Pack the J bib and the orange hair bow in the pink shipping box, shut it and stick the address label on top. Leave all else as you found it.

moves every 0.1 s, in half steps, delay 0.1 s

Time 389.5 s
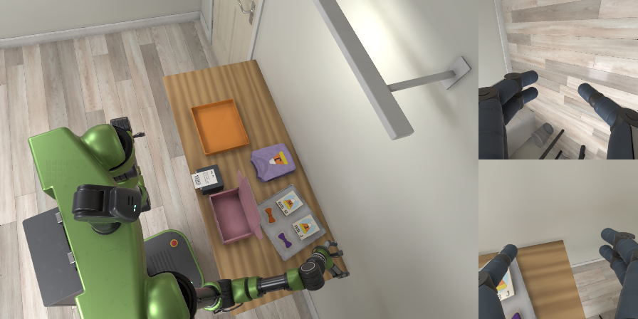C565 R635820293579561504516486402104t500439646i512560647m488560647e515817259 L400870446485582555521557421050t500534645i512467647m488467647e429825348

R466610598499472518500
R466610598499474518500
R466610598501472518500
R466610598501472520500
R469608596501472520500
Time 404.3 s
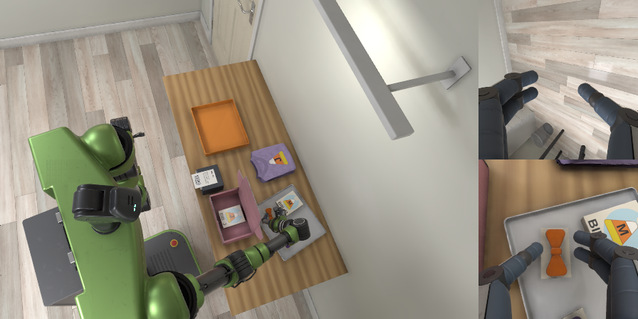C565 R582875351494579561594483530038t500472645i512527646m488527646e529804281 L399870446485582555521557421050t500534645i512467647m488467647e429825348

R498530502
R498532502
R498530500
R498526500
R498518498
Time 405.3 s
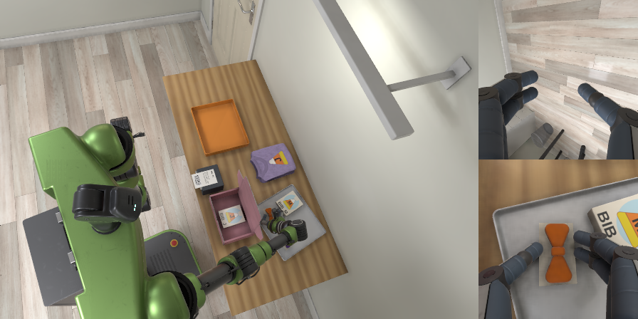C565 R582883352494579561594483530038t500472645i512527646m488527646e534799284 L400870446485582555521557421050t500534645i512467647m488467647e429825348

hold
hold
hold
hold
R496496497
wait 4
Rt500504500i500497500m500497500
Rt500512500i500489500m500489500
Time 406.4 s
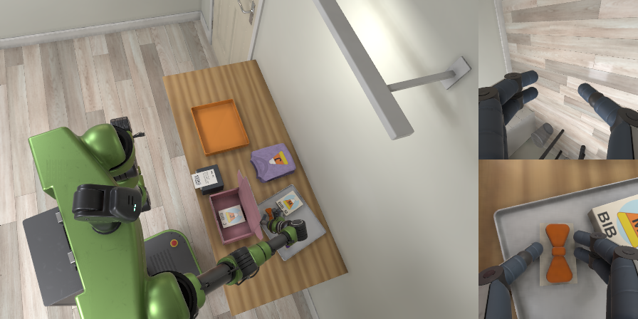C565 R581883352494579561594483530037t500472645i512527646m488527646e533800283 L399870446485582555521557421050t500534645i512467647m488467647e429825348

Ri500489500m500489500
Rt500511500i500489500m500489500
Rt500505500i500495500m500495500
Rt500504500i500495500m500495500
Rt500502499i500499500m500498499
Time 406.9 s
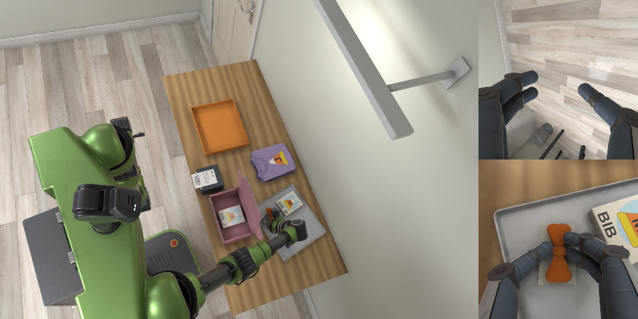C565 R581883352494579561594483530013t500485646i512514646m488516647e533800283 L400870446485582555521557421050t500534645i512467647m488467647e429825348

Rt500505498i500498499m500496498
Rt500508496i500496498m500493497
hold
Rt500507497m500492497
R498492498t500506498i500498499
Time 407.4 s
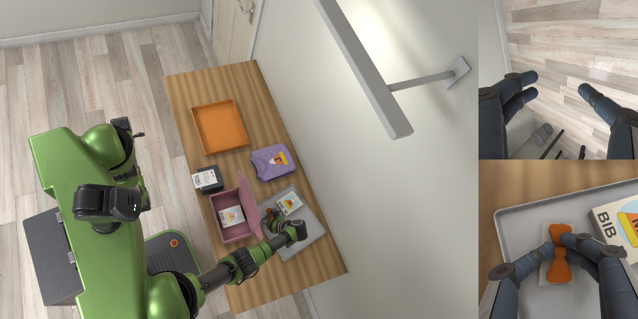C565 R581883352494579561594483530008t500488644i512510645m488516646e533800283 L399870446485582555521557421050t500534645i512467647m488467647e429825348

R498484498
R501464496500504500500i500499500
R506444489500510500500m500491497
R517424466500524500500
R532412440502538500500
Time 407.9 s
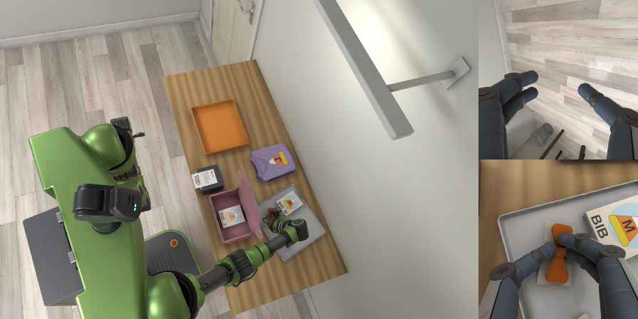C565 R582877351496579561595483528006t500489644i512509644m488515646e530803282 L400870446485582555521557421050t500534645i512467647m488467647e429825348

R548418412502548500500
R561434394502552500500
R571450384502552500500
R576460378500552500500
R576466378500554500500
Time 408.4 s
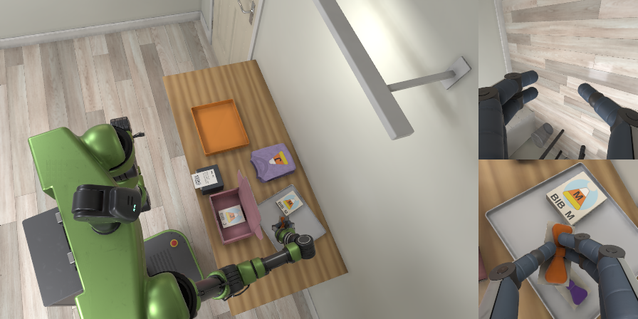C565 R593864334515579560599483497005t500489644i512508644m488514646e522812270 L399870446485582555521557421050t500534645i512467647m488467647e429825348

R576468380500554498500
R565472393500554498500
R555476409500550498500
R534484441500538500500
hold
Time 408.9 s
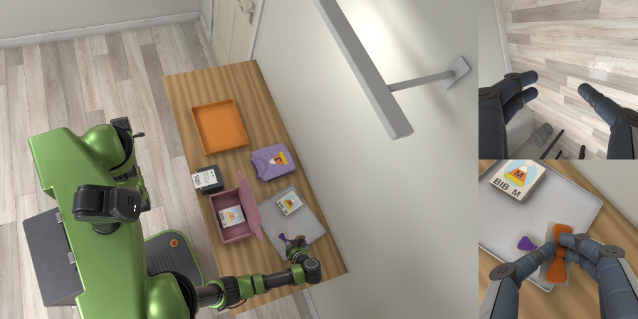C565 R607858313535579550591483462005t500489644i512508644m488514646e520815261 L400870446485582555521557421050t500534645i512467647m488467647e429825348

R506496489
hold
hold
hold
B497501499
B489505496
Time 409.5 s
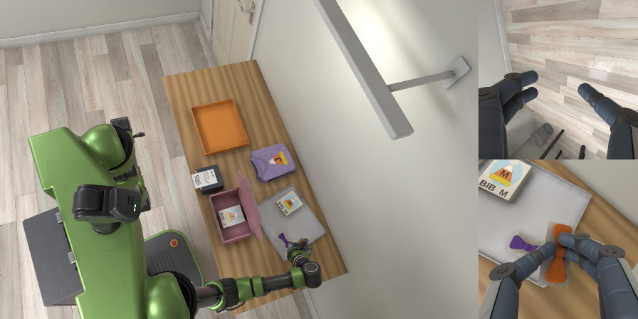C565 R609858310539579548588483456005t500489644i512508644m488514646e518815259 L400870446485582555521557421050t500534645i512467647m488467647e429825348

B477511491
B464518486
B454523482
B446527480
B442529478
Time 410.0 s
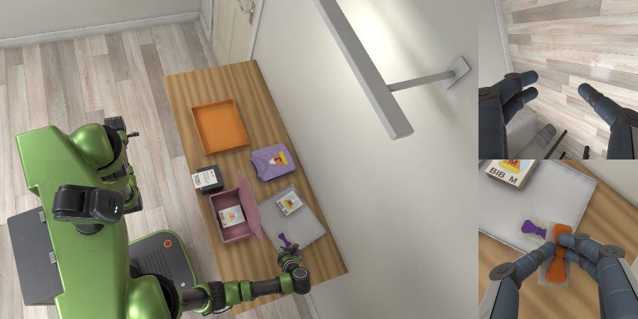C565 R596858304540579547587483453005t500489644i512508644m488514646e502816256 L391870447487582556518558420050t500534645i512467647m488467647e417825348

B440530477
B442529477
B446527479
B453523482
B462519486
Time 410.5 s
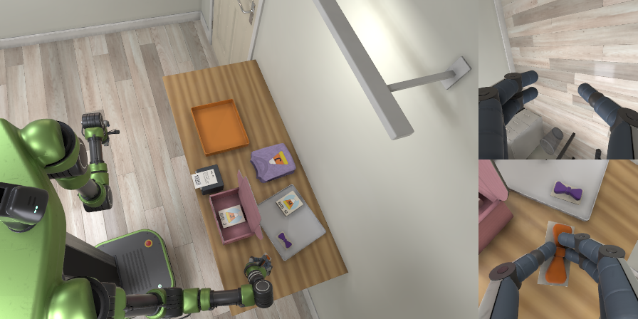C565 R562857292544579543583483447005t500489644i512508644m488514646e467815252 L370870451492582557511557419050t500534645i512467647m488467647e388825350

B473513490
B485507494
hold
hold
Rt500504499m500491497
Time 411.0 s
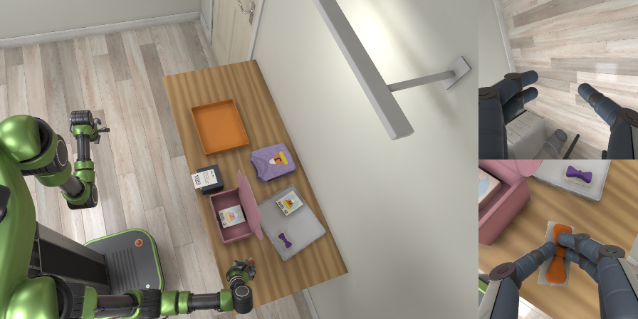C565 R548857288546579542581483444005t500489644i512508644m488514646e452815250 L361871453494582557509557419050t500534645i512467647m488467647e376825351

hold
hold
hold
hold
hold
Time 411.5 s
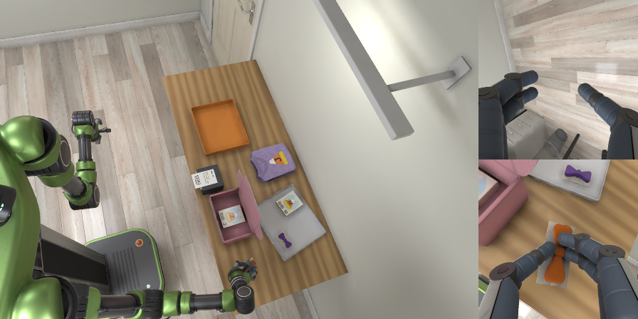C565 R549857288545579542581483444005t500488645i512508644m488513646e452815250 L361870453493582557509557419050t500534645i512467647m488467647e376825351

hold
hold
hold
hold
R486500540500506500500 L517494493502512498500
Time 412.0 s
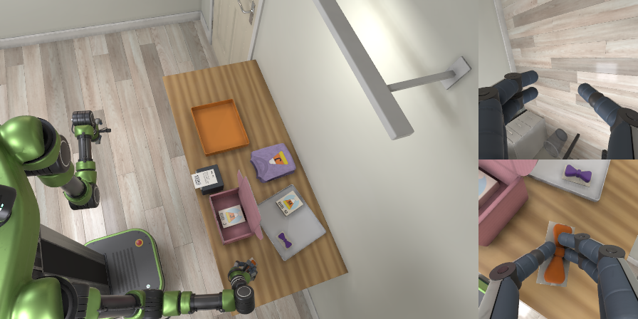C565 R549858288545579542581483444005t500488645i512508644m488513646e452815250 L362870453493582557509557419050t500534645i512467647m488467647e376825351

R475502583500512500500 L541486486507526497500
R467504620500518500500 L574476477509536495500
R463504632500520500500 L599466473511542494500
R463502634502520498500 L617462466509542493500
R461504634502520498500 L625460463509542491500
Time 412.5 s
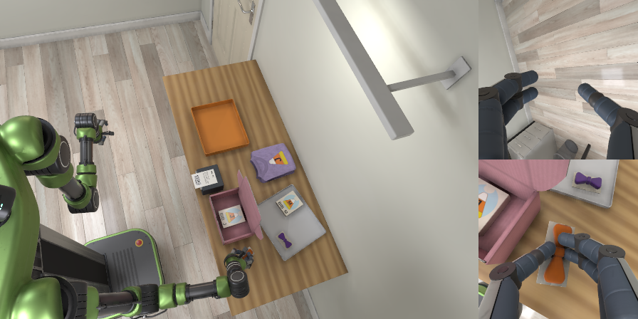C565 R545858302548579538577483438005t500488645i512508644m488513646e447817255 L371867450504580560497560420050t500534645i512467647m488467647e377825346

R461504634502520498500 L626460457509542493500
R461504634502518500500 L625460455511544492500
R461506630502518500500 L623462451511544492500
R464510624500516500500 L622464446509544491500
R469522608500516500500 L621466440509542493500
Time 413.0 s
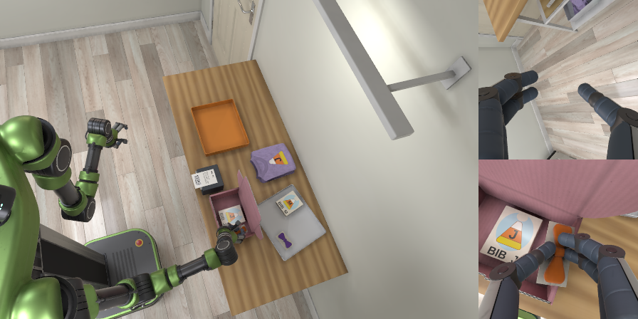C565 R538860329553579531568483428005t500488645i512508644m488513646e442818263 L396860443525575562478566428050t500534645i512467647m488467647e374823338

R475536591500512498500 L619466436509542493500
R483552568502508498500 L618468432511542492500
R491560547 L614468429511544492500
R496562528502502500500 L615468427509544491500
R499560516 L613468425509544493500
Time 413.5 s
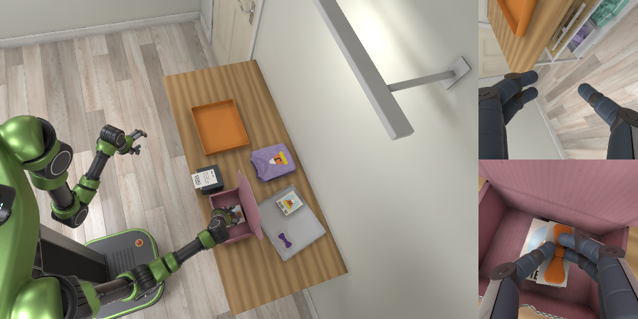C565 R534867346556579527561483423005t500488645i512508644m488513646e442817270 L421853431545569556462572442050t500534645i512467647m488467647e367822333

R499552508 L613470425509542493500
R499540504 L613472425509542493500
R498526500 L613472425509542491500
R498516498 L611470424509544491500
R498508498 L600474433509544491500
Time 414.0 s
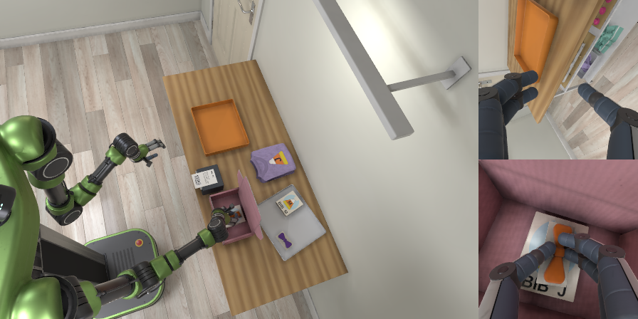C565 R534877349556579527561483423005t500488645i512508644m488513646e443816271 L444847416562564545451577459050t500534645i512467647m488467647e361822338

L582478444509542493500
L552486464507530495500
hold
hold
hold
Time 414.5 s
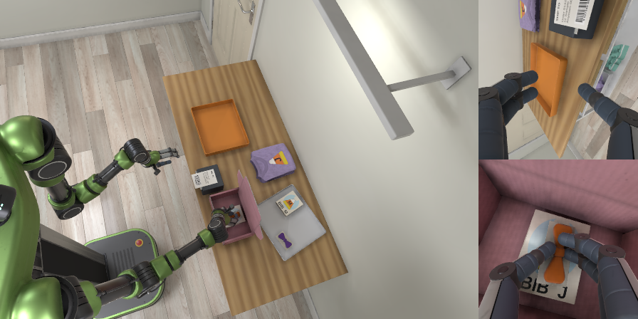C565 R534878349555579527561483423005t500488645i512508644m488513646e444816272 L459844406574559532446581476050t500534645i512467647m488467647e362823343

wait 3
L498498498
hold
hold
Rt500502500m500496499 L519490483500502500500
Rt500499500m500499500 L541482468
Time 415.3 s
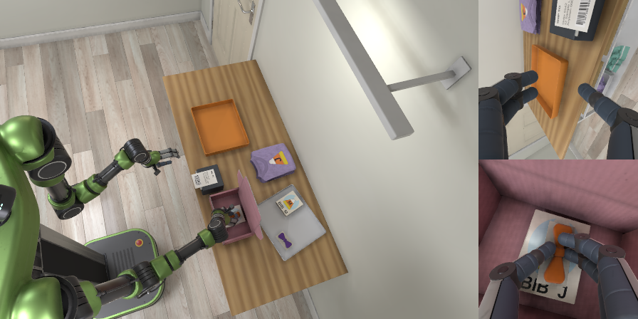C565 R534878349555579527561483423005t500488645i512508644m488513646e444816272 L460843406574559532446581477050t500534645i512467647m488467647e362823343

Rt500499500i500502500m500501500 L573472449500504498500
Rt500497499i500503500m500503499 L593468434
R498496500t500497499i500505500m500504499 L609462426500504498500
R498490500t500491500i500509501m500509500 L614460421500504498500
R498472498t500483501i500518502m500516501 L614458421
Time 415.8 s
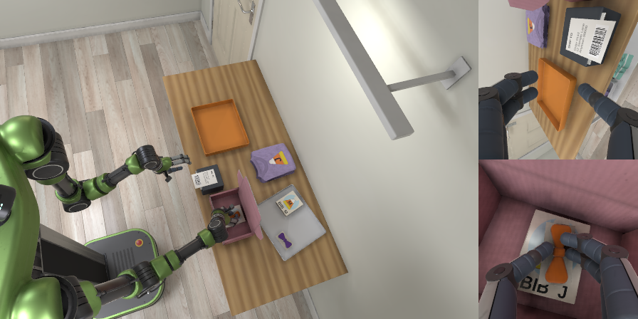C565 R534878349556579527561483423013t500484644i512512644m488517645e444816272 L476838395575558531446581478050t500534645i512467647m488467647e368824350

R499450496t500483501i500519502m500515501 L614458419500504498500
R495430491506492499500 L614458419500504498500
R495416483513484496500 L614458419500504498500
R488420462519474495500 L614460421500504498500
R483428439525468494500i500502500 L614460421500504498500
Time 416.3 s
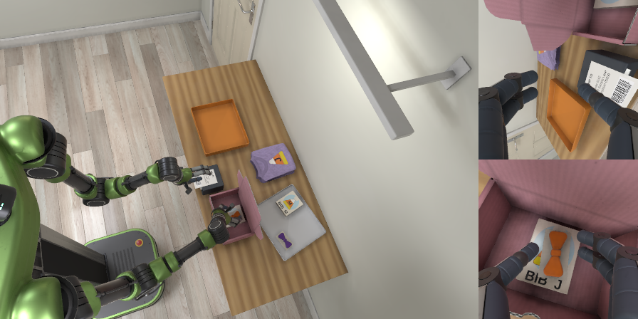C565 R533867348555577532565486425048t500467645i512532647m488532647e442817270 L499830380576557529446582479050t500534645i512467647m488467647e387824356

R479446418527464494500 L616460421500504498500
R475464403529464494500 L617462423500504498500
R474482397527464494500 L619464426500504498500
R475498399527464494500 L622468430500504498500
R480518422528462492500 L627474441500504498500
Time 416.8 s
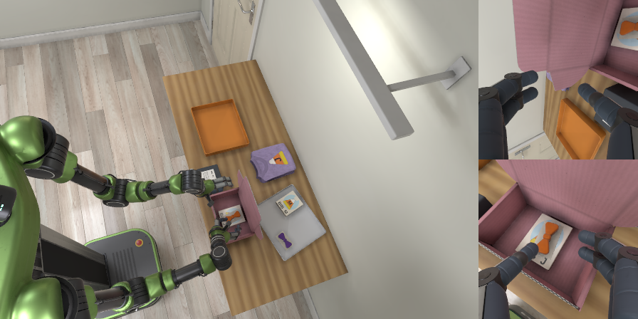C565 R529859331547567558580495441049t500466645i512533647m488533647e437821259 L522823365578557528447582481050t500534645i512467647m488467647e410819354

R488538449527464494500 L627482451500504498500
R494546477521474495500 L612492469500504498500
R497544491 L590502482501504496500
R498534498 L556522493502504488500
R496524499 L529538498505502479500
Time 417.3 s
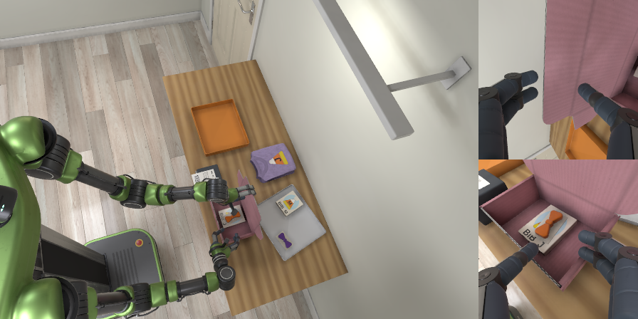C565 R528865323536556575590500456049t500466645i512533647m488533647e439820255 L545821357579555527447583483050t500534645i512467647m488467647e429808350

R496514501 L510548502509502471500
R494512501 L504546503512500465500
L498534502512500461500
L492522499513500455500
L486514496515500454500
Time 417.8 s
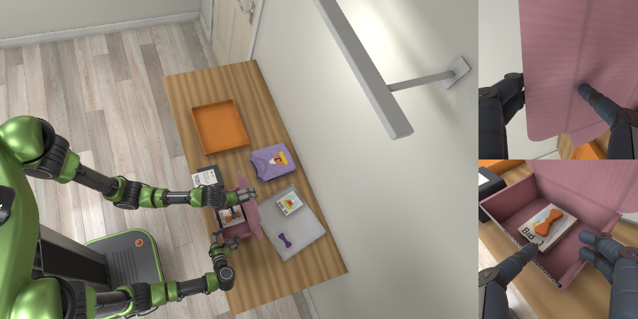C565 R528867323537555575590499457050t500466645i512533647m488533646e440820255 L548829357588537529465593489050t500534645i512467647m488467647e423812350

L483510495516500452500
Rm500501501 L483510495516500450500
L483512495516500450500t500501501i500502500m500502500
L484514498518500450500m500503500
Rm500500501 L484514498518500448500i500503499
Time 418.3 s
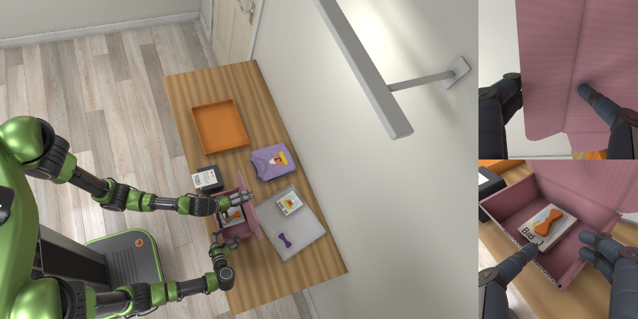C565 R527867323537555575590498457050t500466645i512533647m488533646e440820255 L545830356595504532496600498051t500533645i512465647m488465647e409819350

L486518498518500448500t500502501m500503499
L486520498516500448500
L486522498516500450500t500503501i500502500
Rm500501501 L486524498516502452500
L488530496515502458500t500504501
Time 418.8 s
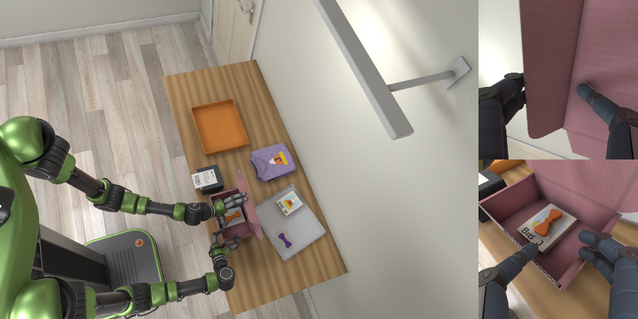C565 R528866323537555575590498457049t500466645i512533647m488533646e440820255 L542832356590469531529595510048t500532645i512467646m488467646e403821350

L490536496512502463500t500505501
L492538497508502473500t500507501
Rm500501501 L492538497504502485500
L490538496500500500500
L488538498496500514500t500504500m500503500
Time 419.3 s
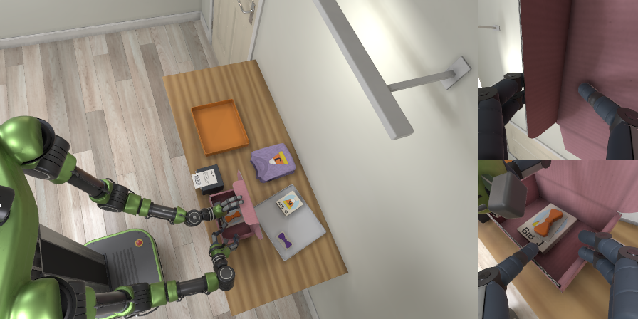C565 R527866323537555575590498457049t500466645i512533647m488533647e440820255 L541839355582450527547587515052t500535646i512466647m488466646e407820349

L488538498492498525500t500502500
L488538500488498535500t500498499i500504499
L492536501488500539500t500497499i500505499m500505499
L496534501488500539500t500497499m500506499
L500530502488500535500t500498500i500506499
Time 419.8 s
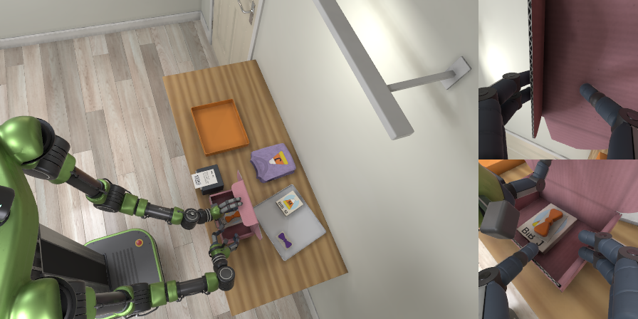C565 R527866323537555575590498457049t500466645i512533647m488533647e440820255 L539846354590467530531595510054t500536645i512465647m488465647e403821349

L500524500491500529500m500506499
Rm500502501 L494510499492500525500i500507499m500507499
L483496495492500525500
L469474491492500525500i500507499m500507499
L455458487492500527500m500507499
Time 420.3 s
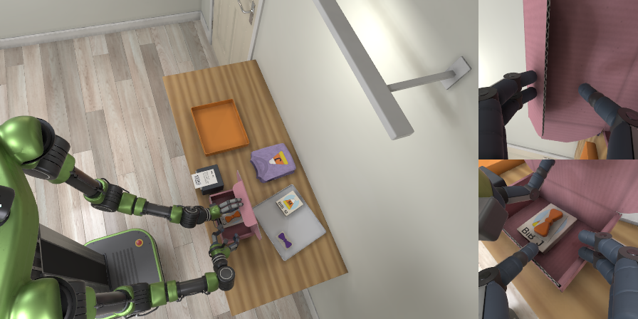C565 R527866323537555575590498457049t500466645i512533647m488533647e440820255 L538848354594486531513599504051t500534645i512467647m488467646e400822350

L440442482491500529500i500506499
R496510499 L426434478489500529500i500504499m500504500
R496500499 L427442488481502527500
R496486499 L434462506470502524500i500501500m500501500
R501472492 L444480532460504520500i500497501m500497500
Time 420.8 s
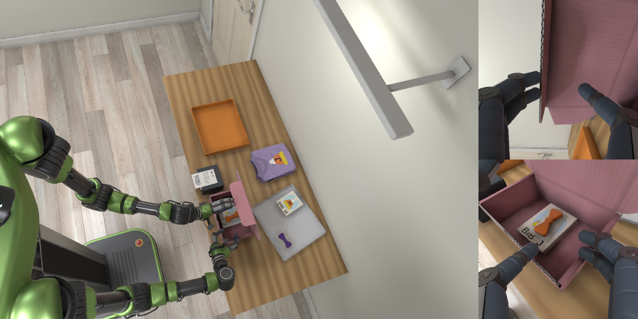C565 R527866323537555575590499457050t500466645i512533647m488533647e440820255 L526839351595506530495600496045t500534645i512472645m488472646e390824351

R507460483m500502500 L449492553454504519500i500496501m500495500
R515450470m500500499 L453496569453504517500i500496501
R523442459m500499499 L459500579451504517500
R538442453 L466502586451504517500
R550446453m500499500 L474506589453504517500
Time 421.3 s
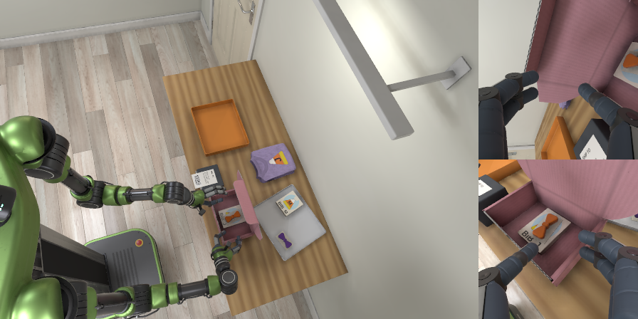C565 R530858319536556575590500456050t500466645i512533647m488534647e440820254 L517838362594527523482592466050t500534645i512468647m488467646e383825353

R562454453 L478508590453504517500
R568462454 L480508590453504517500
R574466457 L484508591452504519500
R576472457 L485508593452504519500
R577474462 L494508592452504519500
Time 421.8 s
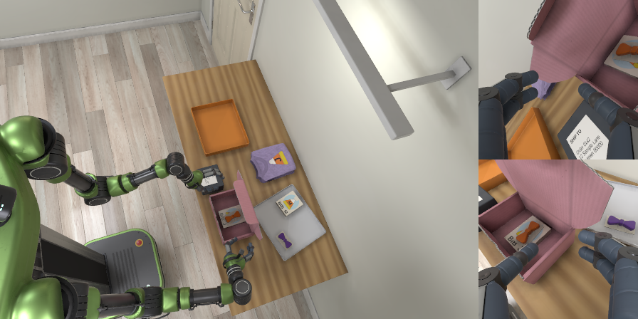C565 R543850310536556575590500457050t500466645i512533647m488533647e451816253 L513840379590543509470574440050t500534645i512468647m488467646e387824357

R579476464 L500510593453504517500
R581478476 L514510589453504517500
R580482492 L529512584453504517500
R567490511 L547512572453504517500
R550496528 L564512557452504519500
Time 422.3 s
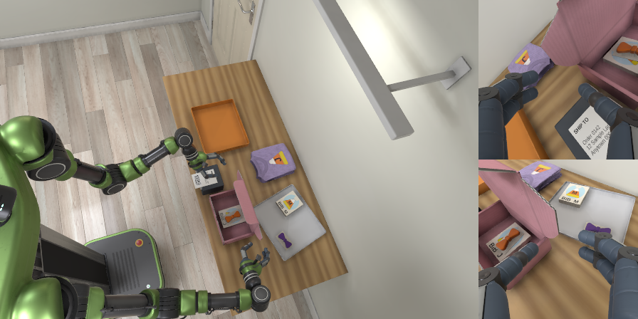C565 R559846305536556575590500457050t500466645i512533647m488533647e467806251 L515843396584554490461547421050t500534645i512468647m488467646e401820369

R528500529 L575510538452504519500
L582508521452504519500
L574508504453504517500
L562506490453504517500
L541504486464502512500
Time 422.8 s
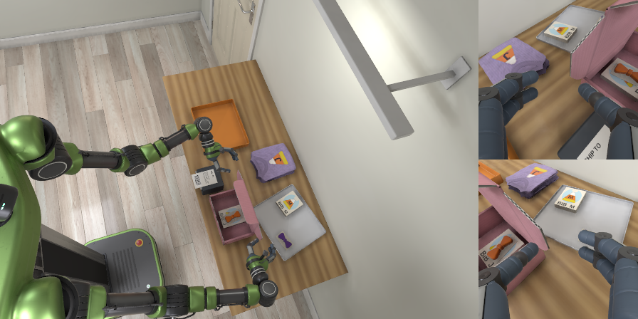C565 R564846309536556575590500456050t500466645i512533647m488533647e475800253 L530845402576557469454514412050t500534645i512468647m488467646e422807385

L520502489478502509500
hold
hold
hold
hold
